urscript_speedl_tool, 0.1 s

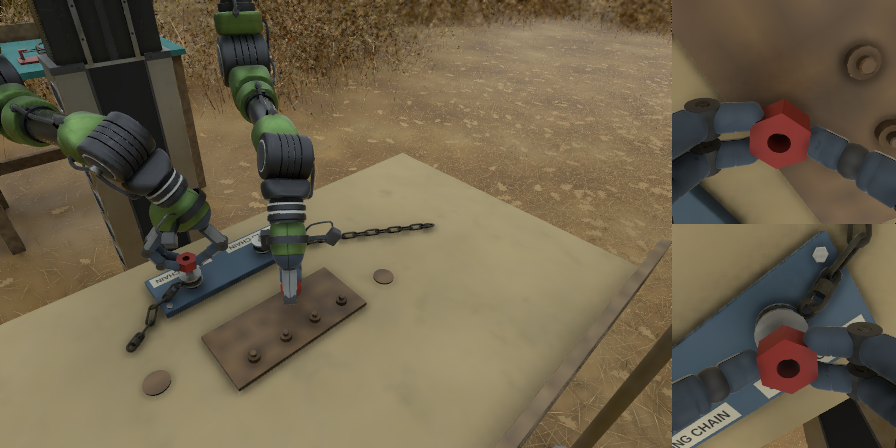R -246 488 519, -8 100 -2, -98 -9 -18, 22, tips 0 -20 129, 12 19 130, -12 20 130. L -65 519 490, 0 100 0, 10 0 -99, 21, tips 0 18 128, 12 -20 131, -12 -20 131. Base. Camera 1411, 2 60 80, 100 -3 0

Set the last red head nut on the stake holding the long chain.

speedl(in_tool([0.000, 0.000, 0.000, 0.00, 0.00, 0.00]), a=5) # right
rq_move(241) # right
set_thumb([0.000, 0.000, 0.000]) # right
set_index([0.000, 0.000, 0.000]) # right
set_middle([0.000, 0.000, 0.000]) # right
speedl(in_tool([-0.074, -0.157, -0.063, 0.18, -0.03, 0.54]), a=5) # left
rq_move(242) # left
set_thumb([0.000, 0.000, 0.000]) # left
set_index([0.000, 0.000, 0.000]) # left
set_middle([0.000, 0.000, 0.000]) # left
set_base([0.000, 0.000, 0.00])
